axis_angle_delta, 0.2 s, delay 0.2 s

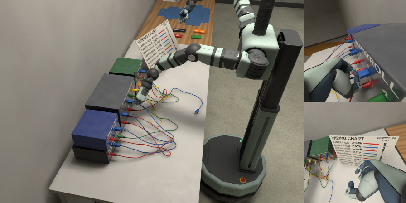R 478 -318 1157, -9 84 -53, 65 -35 -67, 14, tips 14 20 91, 14 58 91, 6 36 62, -8 34 55. L 670 267 902, 55 5 -83, 14 -99 3, 0, tips 12 -32 90, 16 -44 91, 6 -38 53, -8 -36 47. Base. Camera 305 1335 1867, 18 -74 -65, -98 -22 -1

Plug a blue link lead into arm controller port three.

right position: 0.3 0.0 -0.1; rotation: -0.15 0.99 0.04 0.1; gripper: 1.5; thumb: 0.0 0.0 0.0; index: 0.0 0.1 0.0; middle: 0.0 0.0 0.0; ring: 0.0 0.0 0.0
left position: 0.5 0.0 0.1; rotation: 0.01 -0.77 -0.64 0.9; thumb: 0.6 -2.0 -1.4; index: 0.5 1.9 -1.6; middle: 0.0 0.0 0.0; ring: 0.0 0.0 0.0
base: 0.0 0.0 0.0
